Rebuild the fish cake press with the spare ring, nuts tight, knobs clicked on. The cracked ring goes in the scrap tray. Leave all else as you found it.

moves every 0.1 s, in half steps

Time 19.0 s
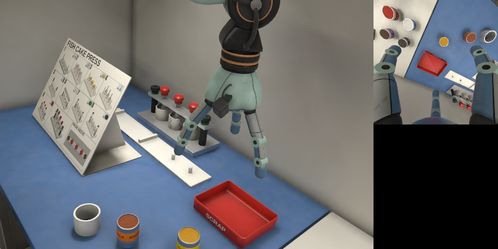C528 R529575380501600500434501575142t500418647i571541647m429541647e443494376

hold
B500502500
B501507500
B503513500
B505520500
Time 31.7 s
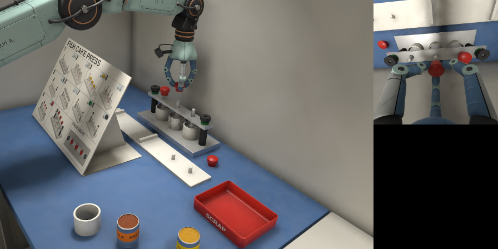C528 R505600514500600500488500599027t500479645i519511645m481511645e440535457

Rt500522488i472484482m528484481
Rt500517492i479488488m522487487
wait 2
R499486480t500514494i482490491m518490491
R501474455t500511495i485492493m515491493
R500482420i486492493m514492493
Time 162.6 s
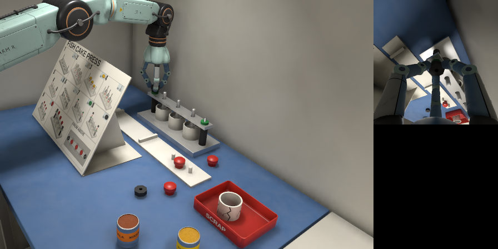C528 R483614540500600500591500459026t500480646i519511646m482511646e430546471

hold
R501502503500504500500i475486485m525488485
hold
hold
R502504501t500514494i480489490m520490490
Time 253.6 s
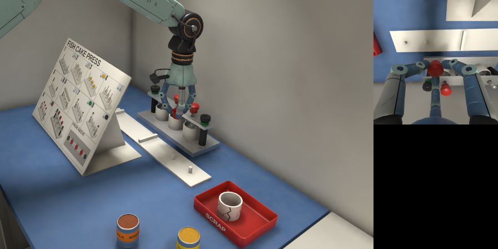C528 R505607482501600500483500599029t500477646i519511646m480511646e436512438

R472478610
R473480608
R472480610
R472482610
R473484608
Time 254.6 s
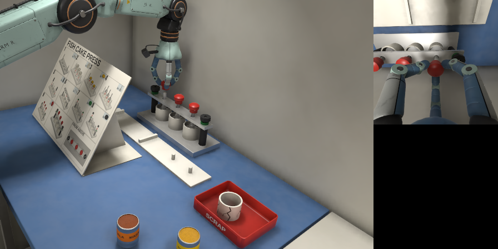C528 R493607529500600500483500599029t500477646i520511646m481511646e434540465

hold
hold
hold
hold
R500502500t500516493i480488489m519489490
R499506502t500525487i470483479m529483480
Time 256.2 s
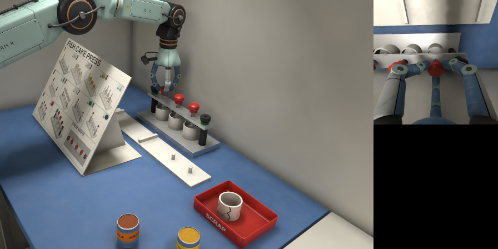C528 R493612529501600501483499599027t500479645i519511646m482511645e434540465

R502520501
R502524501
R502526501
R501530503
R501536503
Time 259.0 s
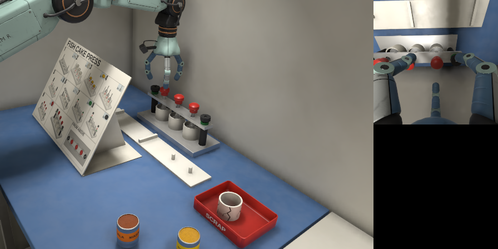C528 R491602527500600500483500599088t500448647i545526646m455526646e433533462

R464432434
R463444431
R470456442
R478470459
R490488481
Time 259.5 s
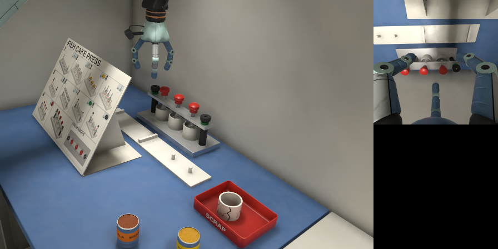C528 R483587511501600500483500599089t500447646i546526646m455526647e424509450

R498496495
R500500500499500502500
hold
hold
hold
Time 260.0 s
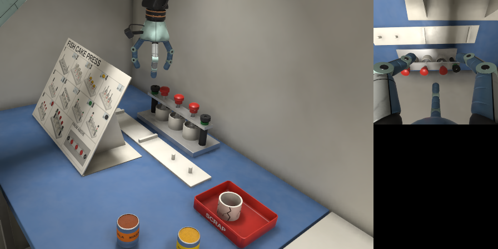C528 R482587511500600500483500599089t500447646i546526646m455526647e423509449

hold
hold
hold
hold
hold
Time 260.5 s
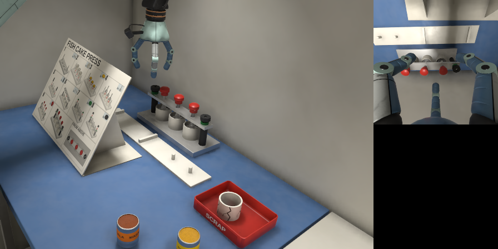C528 R482587511500600500483500599089t500447646i546526646m455526647e423509449

done
